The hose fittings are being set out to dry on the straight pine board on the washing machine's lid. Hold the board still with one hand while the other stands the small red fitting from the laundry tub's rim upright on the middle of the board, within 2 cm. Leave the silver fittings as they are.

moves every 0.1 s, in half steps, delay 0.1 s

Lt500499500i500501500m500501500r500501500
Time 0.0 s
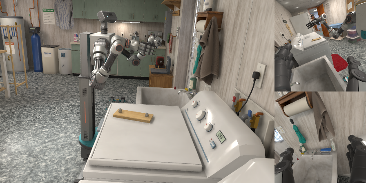C518 R522548648595514527523521405126t500425645i523574647m500574647r477574647e431615638 L541561799471511405411534531126t500576645i523426647m500426647r477426647e499614875

L503508501501496502500t500494500i500506500m500506500r500506500
L508524502506488506500t500488500i500512500m500512500r500512500
L515540505511480510500t500488500i500512500m500512500r500512500
L519552507512474511500t500490500i500511500m500511500r500511500
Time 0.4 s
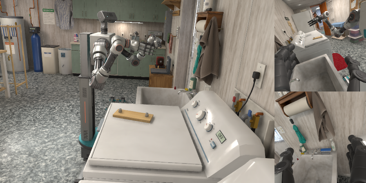C518 R522548648595514527523521405126t500425645i523574647m500574647r477574647e431615638 L542565799477513404408531526115t500568645i523435647m500435647r477435647e497616877

L522560508513470513500t500493500i500511500m500511500r500511500
L523560506514468515500t500495500i500511500m500511500r500511500
L524560504514468515500t500494500i500511500m500511500r500511500
L524560504516468514500t500493500i500511500m500511500r500511500
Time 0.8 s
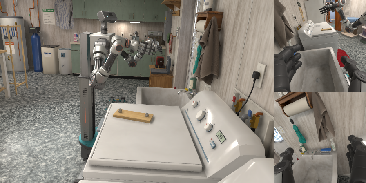C518 R522548648595514527523521405126t500425645i523574647m500574647r477574647e431615638 L547578801497521402402519507094t500559646i523448647m500448647r477448647e490620883

L525560505516468514500t500492499i500511500m500511500r500511500e470520510
L525560505514470515500t500491499i500511500m500511500r500511500
L525558503513470513500t500490500i500512500m500512500r500512500
L525560503515468512500t500490500i500512500m500512500r500512500
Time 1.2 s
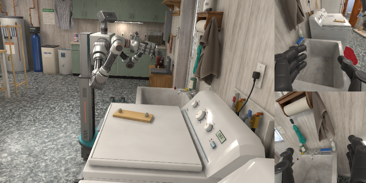C518 R522548648595514527523521405126t500425645i523574647m500574647r477574647e431615638 L553591802517533407401508485073t500551645i523461647m500461647r477461647e483625885

L525560503516468514500t500490500i500512500m500512500r500512500
L527558501514468515500t500490500i500506500m500506500r500506500
L529558500514468515500t500489500i500505500m500505500r500505500
L529558500516468514500t500488500
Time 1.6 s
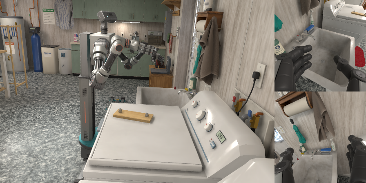C518 R522548648595514527523521405126t500425645i523574647m500574647r477574647e431615638 L560605803534545418407501462051t500541645i523472647m500472647r477472647e479628885

L531558499516468514500t500492500i500501500m500501500r500501500
L531558499516468514500t500493499i500504499m500504499r500504499
L532556498516468514500t500497500i500500499m500500499r500500499
L534556497514468515500t500496499i500502499m500502499r500502499
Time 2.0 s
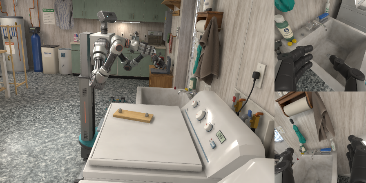C518 R522548648595514526523521405126t500425645i523574647m500574647r477574647e431615638 L566616803545557431417498444040t500532645i523474647m500474647r477474647e479631880

L536556496514468515500t500497500i500499500m500499500r500499500
L536556496516468514500
L537552495516470514500
L541550493516470514500
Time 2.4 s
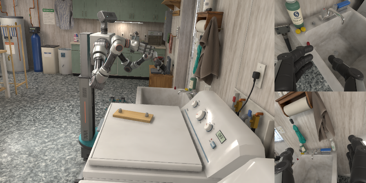C518 R522548648595514526523521405126t500425645i523574647m500574647r477574647e431615638 L575631803553570452436497423036t500528645i523475646m500475646r477475646e481633871

L542552492515470512500
L544550491512472511500
L544544491510480508500
L544538491
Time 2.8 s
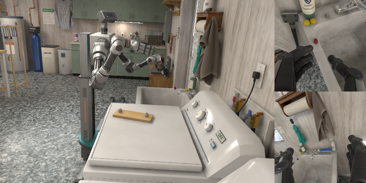C518 R522548648595514526523521405126t500425645i523574647m500574647r477574647e431615638 L584642801554579471453499412035t500528645i523475646m500475646r477475646e487632860

L538532492
L531524492500500500500
L522514493
L516508495
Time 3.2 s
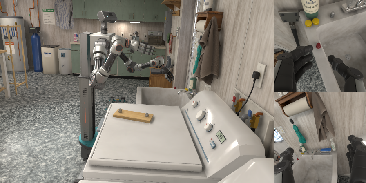C518 R522548648595514526523521405126t500425645i523574647m500574647r477574647e431615638 L592648800554580473455500411035t500528645i523475646m500475646r477475646e491630854

L511504498
L503502501
hold
hold
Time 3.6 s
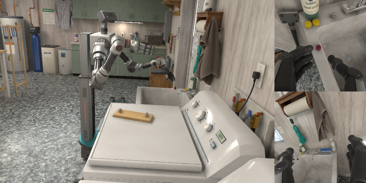C518 R522548648595514527523521405126t500425645i523574647m500574647r477574647e431615638 L594649799554580473455500411035t500528645i523475646m500475646r477475646e492629853

L502502499
L511512498
L518522495
L524530494
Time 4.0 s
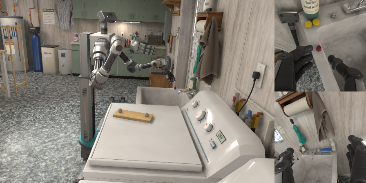C518 R522548648595514527523521405126t500425645i523574647m500574647r477574647e431615638 L595651799554580473455500411035t500528645i523475646m500475646r477475646e492629853

L528534492
L523532492
L520526494
L516520495
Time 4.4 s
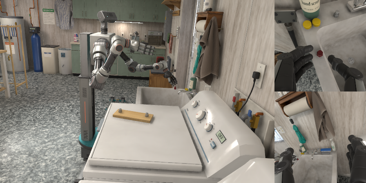C518 R522548648595514526523521405126t500425645i523574647m500574647r477574647e431615638 L601658797554580473455500411035t500528645i523475646m500475646r477475646e494628849

L513518494
L510516493
L507512496
L503506498
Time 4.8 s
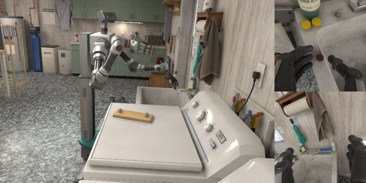C518 R522548648595514527523521405126t500425645i523574647m500574647r477574647e431615638 L604662796554580473455500411035t500528645i523475646m500475646r477475646e495627846

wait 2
Lt500497500i500502500m500502500r500502500
Lt500492500i500508500m500508500r500508500
Lt500496500i500501500m500501500r500501500
Lt500493498i500503499m500503499r500503499
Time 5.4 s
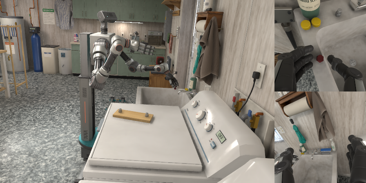C518 R522548648595514527523521405126t500425645i523574647m500574647r477574647e431615638 L604662796554580473455500411031t500525645i523477646m500477646r477477646e495626846

Lt500498500i500501500m500501500r500501500
Lt500496500i500504500m500504500r500504500
Lt500497501i500503501m500503501r500503501
Lt500496501i500504501m500504501r500504501
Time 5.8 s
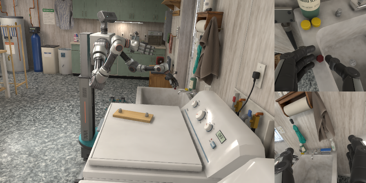C518 R522548648595514527523521405126t500425645i523574647m500574647r477574647e431615638 L604662796554580473455500411022t500520645i523480646m500480646r477480646e495626846

Li500504500m500504500r500504500
Lt500494498
Lt500485494i500508497m500508497r500508497
Lt500497499i500501500m500501500r500501500
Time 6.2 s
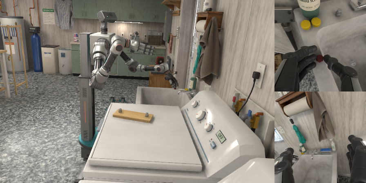C518 R522548648595514527523521405126t500425645i523574647m500574647r477574647e431615638 L604662796554580473455500411014t500516645i523484646m500484647r477484646e495626846

Rt500502500i500498500m500498500r500498500 L500498500t500502501i500501501m500499500r500501501
Rt500508500i500492500m500492500r500492500 L497492502t500501501i500499501m500503500r500499501
Rt500512500i500488500m500488500r500488500 L492484503t500493497i500503499m500507498r500503499
Rt500511500i500489500m500489500r500489500 L485472503t500485494i500506497m500509497r500506497e496502517
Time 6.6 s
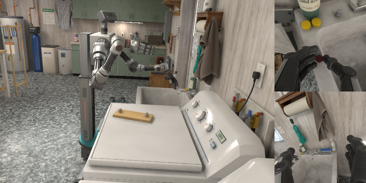C518 R522548648595514527523521405121t500429646i523568647m500568647r477568647e431615638 L603661796554580473455500411014t500515645i523486647m500483647r477486647e495627846

Rt500509499i500490499m500490499r500490499 L481462503t500487494
Rt500507499i500491499m500491499r500491499 L470446498500504500500t500490496i500504499m500509497r500504499
Rt500506500i500496500m500496500r500496500 L462432489500510500500t500493497i500501500m500512496
Rt500506500i500496500m500496500r500496500 L457422478500522500500t500495498r500502500
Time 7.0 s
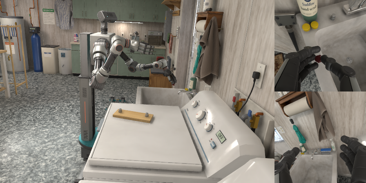C518 R522548648595514527523521405097t500440645i523555646m500555646r477555646e431615638 L598651796554580472453500412010t500510643i523492644m500482647r477490645e494627850

Rt500502501i500496501m500496501r500496501 L457418471500534500500m500512496e517482522
Rt500498500i500498500m500498500r500498500 L458418461499538503500t500496499i500499501m500511497r500501500e525474517
Rt500503500 L458420453499538503500t500496499m500510497e528470503
Rt500508500i500496500m500496500r500496500 L461424447501538502500t500497499i500498501m500509497r500499500e529468493
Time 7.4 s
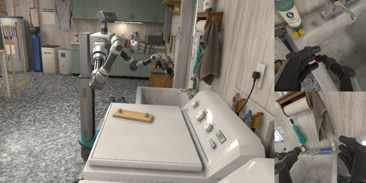C518 R522548648595514527523521405093t500442646i523552647m500552647r477552647e431615638 L588633788545580460434500425011t500511643i523491645m500482647r477490645e497625853

Rt500502499i500501500m500501500r500501500 L461426440500538500500t500497499m500507497e531466485
Rt500504500i500498500m500498500r500498500 L462432434498538501500t500498499i500498500m500506498
Rt500499500i500502500m500502500r500502500 L465438432498538501500t500499499
Rt500499500 L475452443501530502500t500499500m500507498
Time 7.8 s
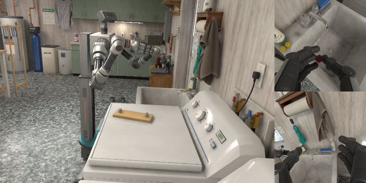C518 R522548648595514527523521405088t500446645i523551647m500551647r477551647e431615638 L580619776534580450417501444011t500512644i523490645m500483647r477489645e503618850

L483468459501522502500t500497499
L490482478t500495498i500501500m500507498r500501500
Lt500494498
hold
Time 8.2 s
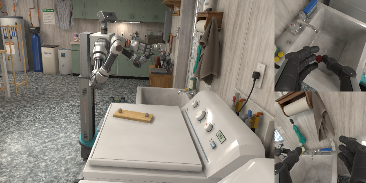C518 R522548648595514527523521405089t500446645i523552647m500552647r477552647e431615638 L576612767525580446409500459011t500512644i523489645m500483647r477489645e507612845

Lm500507498
Lt500496499
B500498495
Lt500497499i500499501m500506498r500499500 B500495487
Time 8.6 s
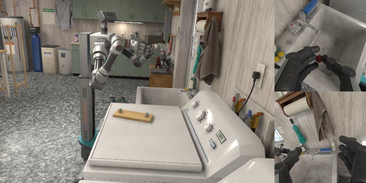C518 R522548648595514526523521405089t500446645i523552647m500552647r477552647e431615638 L576612767525580446409500459011t500512644i523490645m500483647r477489645e507612845

L501500497t500498499 B500491478
B500487469
Li500499500 B501482460
Lt500498499 B502479452
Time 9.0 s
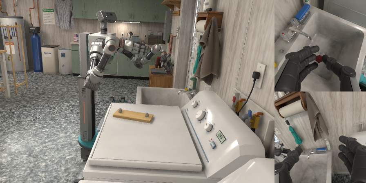C518 R511548635597514519516521403089t500446645i523552647m500552647r477552647e422615633 L574612750520580444406500466012t500513644i523489646m500483647r477489646e511612835

B502476445
Lt500497499 B503473439
Lt500496499i500501500m500506498 B506470433
Lr500501500 B508468428
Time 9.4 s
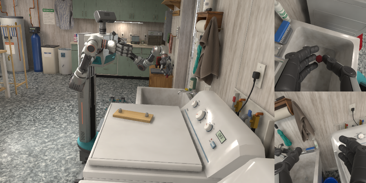C518 R485548608599514502499521402089t500446645i523552647m500552647r477552647e398615623 L567612710510580441401500483012t500513644i523488646m500483647r477488646e519612807

B510467425
L498500499 B512466423
B514465421
L497498501498500499500t500497499 B517466420
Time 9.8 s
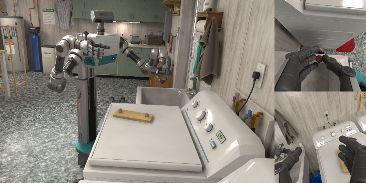C518 R446548579597514479476521405089t500446645i523552647m500552647r477552647e366615614 L550612659496580440400500506012t500513645i523489646m500483647r477489646e526612766

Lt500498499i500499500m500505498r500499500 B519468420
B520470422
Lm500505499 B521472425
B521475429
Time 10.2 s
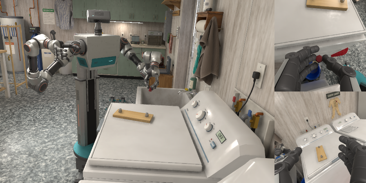C518 R404548559589514456454521414089t500446645i523552647m500552647r477552647e334615612 L524612611482580443405500530012t500513645i523488646m500484647r477488646e526612721

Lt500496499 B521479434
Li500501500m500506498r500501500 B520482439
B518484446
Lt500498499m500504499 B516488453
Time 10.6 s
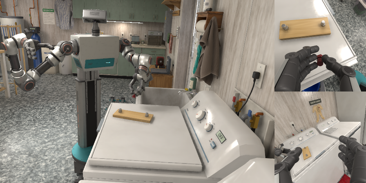C518 R369548550578514439437521425089t500446645i523552647m500552647r477552647e310615617 L497612577471580447413500549007t500511644i523488646m500487646r477488646e520612683

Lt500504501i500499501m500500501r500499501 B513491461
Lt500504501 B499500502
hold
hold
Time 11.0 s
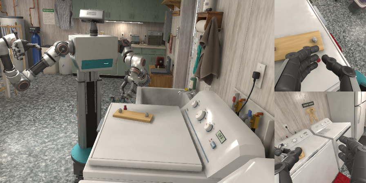C518 R359550547575514435434522428089t500446645i523553647m500553647r477553647e301615621 L488612568469581450415500553007t500513644i523488647m500488647r477488646e516612667

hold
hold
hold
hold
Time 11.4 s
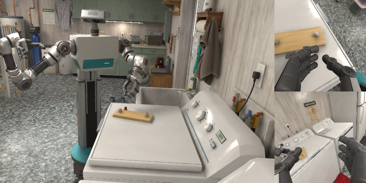C518 R361549549575514435434521428089t500446645i523553647m500553647r477553647e303615620 L489612570468580449415500553008t500514645i523488647m500488647r477488647e517612671

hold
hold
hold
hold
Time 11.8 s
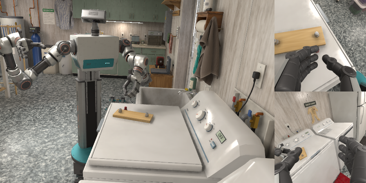C518 R361548550575514435434521428089t500446645i523553647m500553647r477553647e303615620 L490611571468580449415500553008t500514645i523488647m500488647r477488647e517612671

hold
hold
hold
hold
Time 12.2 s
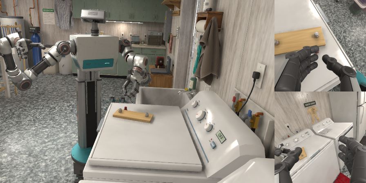C518 R361548550575514435434521428089t500446645i523553647m500553647r477553647e303615620 L490612570468580449415500553008t500514645i523488647m500488647r477488647e517612671

L500514494500494500500t500501500i500499500m500499500r500499500
L500528490500490500500t500507500i500493500m500493500r500493500
L498536486500486500500t500512500i500488500m500488500r500488500
L498540482500482500500t500512500i500488500m500489500r500488500
